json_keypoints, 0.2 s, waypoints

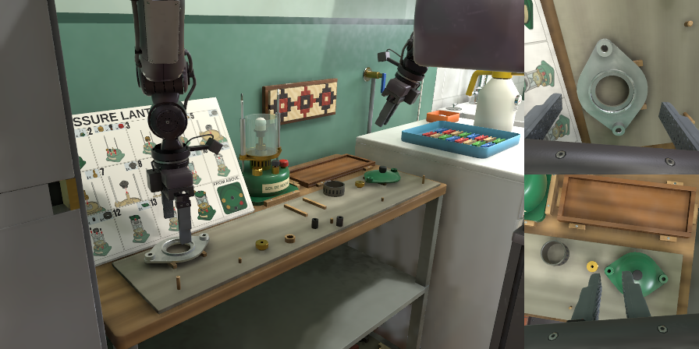R 396 -238 193, 41 9 -91, 22 -98 0, 23. L 425 386 73, 0 0 -100, -97 25 0, 110. Base. Camera -243 740 433, 72 -61 -33, -65 -76 0
{"right": {"points": [346.7, -248.7, 302.0, 391.5, -216.7, 193.2, 400.9, -258.5, 193.2]}, "left": {"points": [425.1, 386.1, 192.7, 362.3, 402.0, 72.7, 487.7, 369.4, 72.7]}, "base": [0.0, 0.0, 0.000]}

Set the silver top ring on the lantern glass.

{"right": {"points": [346.6, -248.7, 302.0, 391.5, -216.8, 193.3, 400.8, -258.6, 193.3]}, "left": {"points": [424.7, 386.3, 185.0, 361.9, 402.1, 65.0, 487.3, 369.5, 65.0]}, "base": [0.0, 0.1, 0.000]}
